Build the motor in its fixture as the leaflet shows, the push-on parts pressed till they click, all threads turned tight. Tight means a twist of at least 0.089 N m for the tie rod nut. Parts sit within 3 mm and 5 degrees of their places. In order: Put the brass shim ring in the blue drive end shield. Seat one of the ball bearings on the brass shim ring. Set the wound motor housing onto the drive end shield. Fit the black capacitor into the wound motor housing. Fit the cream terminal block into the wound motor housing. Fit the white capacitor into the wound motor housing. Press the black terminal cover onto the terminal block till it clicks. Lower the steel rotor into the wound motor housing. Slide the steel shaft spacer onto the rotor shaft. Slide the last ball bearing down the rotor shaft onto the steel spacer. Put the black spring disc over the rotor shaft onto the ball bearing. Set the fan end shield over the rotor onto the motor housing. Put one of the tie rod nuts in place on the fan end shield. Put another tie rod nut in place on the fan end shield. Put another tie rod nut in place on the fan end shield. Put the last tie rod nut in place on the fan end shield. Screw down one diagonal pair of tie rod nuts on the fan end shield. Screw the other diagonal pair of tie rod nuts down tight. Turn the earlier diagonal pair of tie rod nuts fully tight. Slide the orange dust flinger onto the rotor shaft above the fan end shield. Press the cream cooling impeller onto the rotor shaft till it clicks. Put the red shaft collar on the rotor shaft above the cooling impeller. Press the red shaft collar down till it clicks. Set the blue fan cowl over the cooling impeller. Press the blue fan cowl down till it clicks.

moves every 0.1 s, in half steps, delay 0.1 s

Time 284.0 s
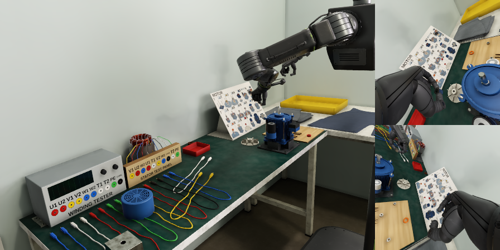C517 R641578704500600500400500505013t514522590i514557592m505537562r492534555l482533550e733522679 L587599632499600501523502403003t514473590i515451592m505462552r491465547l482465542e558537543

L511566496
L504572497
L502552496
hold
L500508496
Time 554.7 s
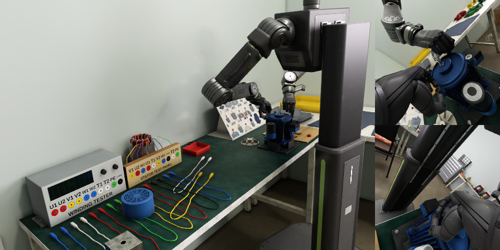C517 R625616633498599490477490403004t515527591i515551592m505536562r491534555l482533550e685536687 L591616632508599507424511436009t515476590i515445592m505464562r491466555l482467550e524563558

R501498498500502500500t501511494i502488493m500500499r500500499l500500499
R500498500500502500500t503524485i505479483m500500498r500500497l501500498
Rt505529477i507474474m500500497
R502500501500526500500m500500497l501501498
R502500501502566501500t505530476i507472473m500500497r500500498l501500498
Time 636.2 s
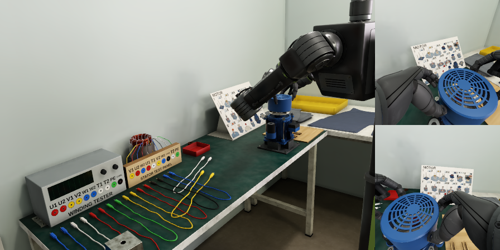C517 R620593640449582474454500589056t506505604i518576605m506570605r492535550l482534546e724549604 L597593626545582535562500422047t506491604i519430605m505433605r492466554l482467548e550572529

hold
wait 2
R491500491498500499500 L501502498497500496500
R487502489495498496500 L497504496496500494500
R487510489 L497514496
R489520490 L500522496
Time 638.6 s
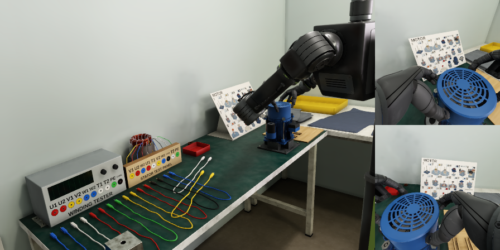C517 R619603639451583472454503589065t508500604i520579605m506576605r492534555l482534549e721554604 L597603625547582534562497421064t508500604i520422606m505423605r492466555l482467550e551576527

R504496497t509502501 L494496495t507497501i500501500m500501500
R517490506t509503501l501499500 L482492487t504490501i499503500m500504500r500500499l500500499
R527472513t509504501i500495501 L472474480r500500498e470486488
R531446515502498501500t502504500i500498500m500499500l501499501 L465450476t501492500i500503500l500500498
R518434509508492497500t497508500i499498500m500497500r500500499l500500499 L466432474499504502500t500504500i500499500m500497500r500500501l501500501
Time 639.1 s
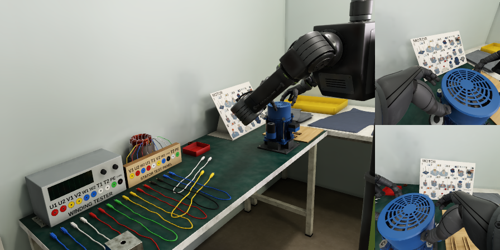C517 R622601641451583472454503589062t518501605i520575606m506576605r492534555l482533549e722552604 L594601624547581534562497421054t513493605i519425605m505427605r492466554l482467549e549575525

R499438497518482491500t495500499i500501499m500501500r500500501l500500501 L466428474500508504500
R479454488526474484500t496498500i500501500 L453436464501514512500i500498500
R468468480530470479500m500502500r500500501l500500501 L432446451501522521500
R462478477529468476500i500501500 L413460437501528525500e423446438
R461484474528468476500 L399472428500530527500e421440424
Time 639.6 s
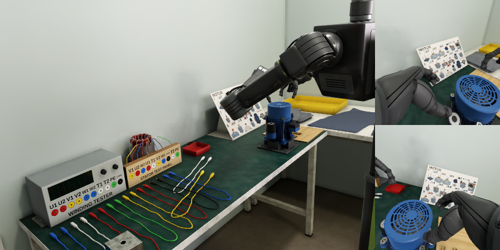C517 R620591640463590478441495581062t513502605i520577606m506577605r492534556l482533550e723548605 L583588616543585530555502416061t513498605i520424605m505424605r492466555l483467550e539568521

R462490473528468476500 L395480424498530526500e427440413
R462494473526466475500e455502525 L393484423498528526500e437440409
R464498473526466475500 L395484424498526526500
R465502476524466474500 L395484424497526525500
R467510477522466473500 L395484424495526524500
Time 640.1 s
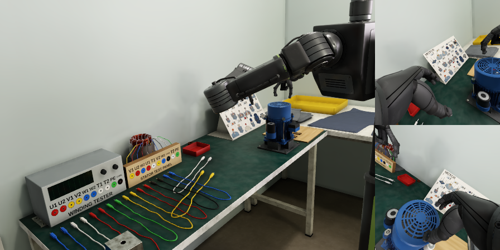C517 R614590636482598489424493564062t513502605i520577605m506577605r492534556l482533550e714548610 L563584602533592523537510408062t513498605i520424605m505423605r492466555l483467550e524556503

R470520479519468474500 L394484426495526524500
R477530482514474480500 L394484426495526524500
R488538488508484488500 L395484424493526523500
R496538494 L395482424492526525500
R502534496 L396484425490526526500
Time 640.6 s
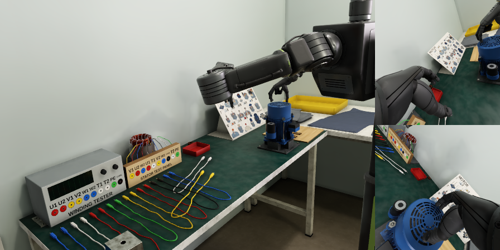C517 R608595632500600500411500546062t513502605i520577605m506577605r492534556l482533550e705550613 L538581584518597513515511402062t513498605i520424605m505423605r492466555l483467550e519544483

R503528499 L398482426488528525500
R503530499 L398484426484528523500
R503534499m500501501 L405486431486528520500
L417488442489526514500
Rt501502500 L441492460491520509500
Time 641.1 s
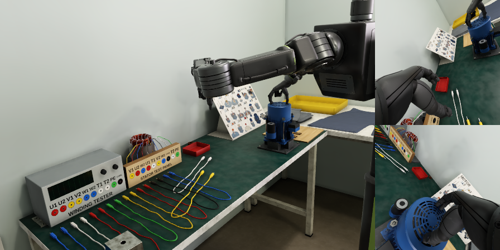C517 R608597632500600501411499546063t512500604i520576605m505576604r492534556l482533550e704552613 L516578568503600503494503400062t513498605i520424605m505423605r492466555l483467550e519536471

L468494480496512505500
Rt501503500
Rt501503501m501502502 L497498501499502502500
Rt502504501m501502502
L502500505
Rm501503502 L502500505
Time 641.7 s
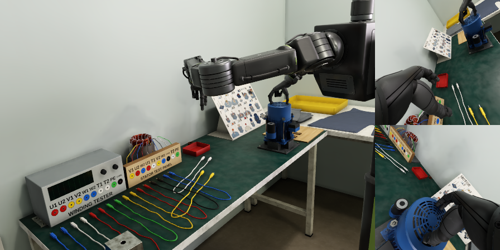C517 R608597632500600501411499546063t512500604i520576605m505576605r492534556l482533550e704552613 L510577563500600500487500401062t513498605i520424605m505423605r492466555l483467550e519534469

Rt502505501
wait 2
Rt502505501m501504502
Rt502506501
Rt503506501 L500500509
Ri500501500 L500502509
Rt503506501 L498502508
hold
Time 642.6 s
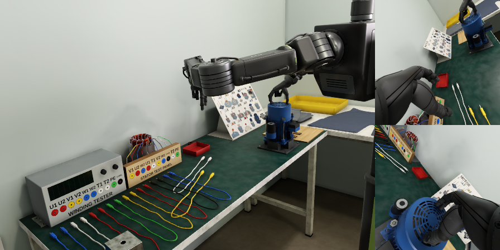C517 R608597632500600501411499546063t512501604i520577605m505576605r492534556l482533550e704552613 L510577564500600500487500401062t513498605i520424605m505423605r492466555l483467550e519534469

Rt503507501i500499500m502505502
Ri500499500
hold
R504528500t503504501i500503500m501508502
R504510500t503502501i500504500m501510502
R505488503m501511502
R516472508497498501500t503500501m501511501
R531456518498494499500t500497500
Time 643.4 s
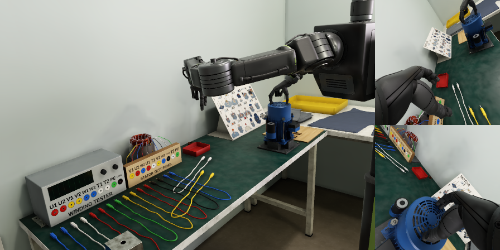C517 R609597632500600501411500546066t515503605i520580605m506583607r492534556l482533550e704552613 L510578565500600500487500401062t513498605i520424605m505423605r492466555l483467550e519535469

R560448527498490499500t498496499m499498499
R585446535500486500500t498496499m499494499
R601448545500484500500m499494499
R607452550500484500500
R606454552500484500500
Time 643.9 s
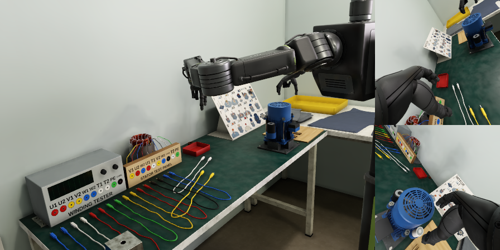C517 R623586640500600500407500538070t513498605i520580605m505582605r492534556l482533550e715544611 L510577565500600500487500401062t513498605i520424605m505423605r492466555l483467550e519534469

R602456550500484500500
R591460542500486500500t499500500
R574468532500488500500
R547480518
R522492509500496500500
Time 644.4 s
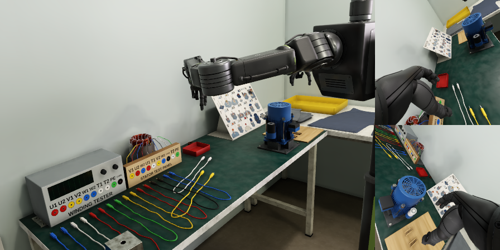C517 R642578649500600500404500528070t513498605i520580605m505581605r492534556l482533550e727536605 L510578565500600500487500401062t513498605i520424605m505423605r492466555l483467550e519534469

hold
R503500499
hold
hold
hold
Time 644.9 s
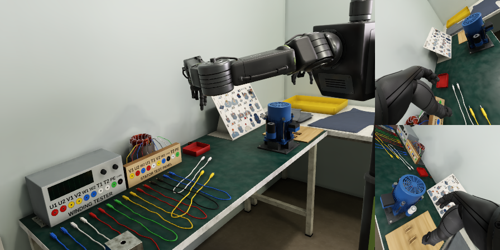C517 R644578650500600500404500527070t512498605i520580605m505581605r492534556l482533550e729535604 L510578565500600500487500401062t513498605i520424605m505423605r492466555l483467550e519534469

hold
hold
hold
hold
hold
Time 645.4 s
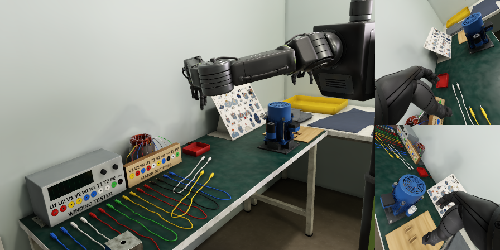C517 R644578650500600500404500527070t512498605i520580605m505581605r492534556l482533550e729535604 L510578565500600500487500401062t513498605i520424605m505423605r492466555l483467550e519534469

hold
hold
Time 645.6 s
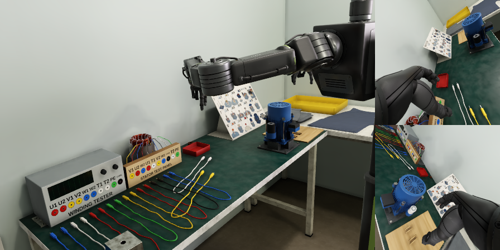C517 R644578650500600500404500527070t512498605i520580605m505581605r492534556l482533550e729535604 L510578565500600500487500401062t513498605i520424605m505423605r492466555l483467550e519534469

hold
hold
hold
hold
hold
hold
hold
hold
hold
hold
hold
hold
hold
hold
hold
hold
hold
hold
hold
hold
hold
hold
hold
hold
hold
R501498498
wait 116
done
